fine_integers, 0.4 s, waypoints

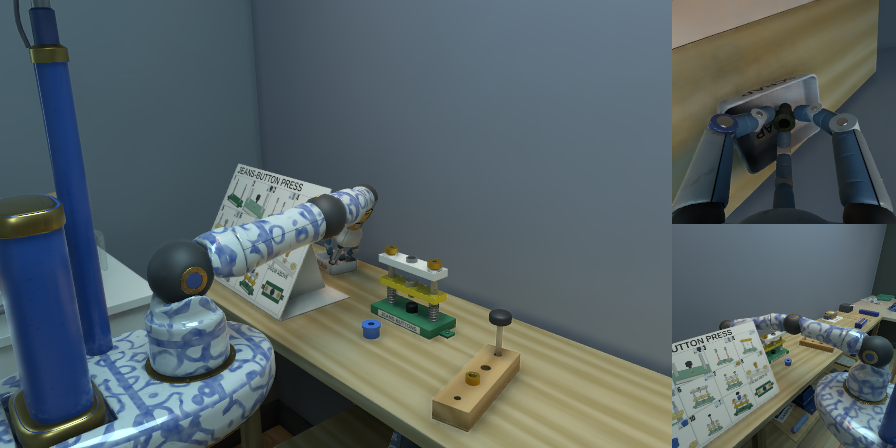R 667 373 36, 3 57 -82, 78 50 38, 24, tips 0 -20 147, 19 10 146, -16 9 147. Base. Camera -276 -906 612, 57 77 -29, 80 -60 -3
66652,37326,3640,-12117,-25144,-8156,2423,0,-2037,14691,1879,1017,14633,-1621,912,14732,0,0,0

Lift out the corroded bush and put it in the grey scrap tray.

66653,37333,3625,-12118,-25144,-8154,4521,0,-2935,14643,2659,1495,14632,-2764,1575,14612,-10,5,1
